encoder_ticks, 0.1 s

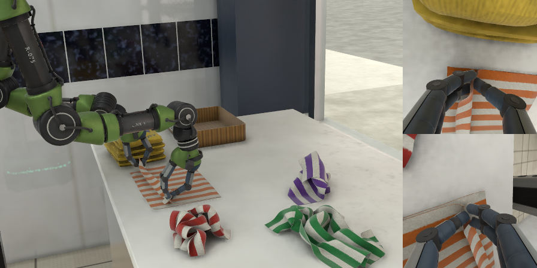R joints -11 6 84 -5 -80 -165, 440 -149 33, -50 0 -86, -86 8 50, 0, tips 0 -8 145, 12 3 146, -12 4 145. L joints -23 -20 106 -29 -45 -138, 409 131 33, 14 0 -99, 99 10 14, 0, tips 0 10 144, 12 1 145, -12 -2 146. Torso joints 751. Base. Camera 143 -1486 644, 28 91 -30, 95 -30 -5
1927,2114,2999,1995,1135,166,0,0,-8,145,12,3,146,-12,4,145,1787,1823,3250,1717,1532,479,0,0,10,144,12,1,145,-12,-2,146,751,0,0,2048

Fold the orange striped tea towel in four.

1928,2120,2975,1995,1153,167,0,0,15,131,12,-16,136,-12,-12,137,1766,1801,3232,1640,1582,564,0,0,-10,133,12,16,137,-12,15,137,751,0,0,2048
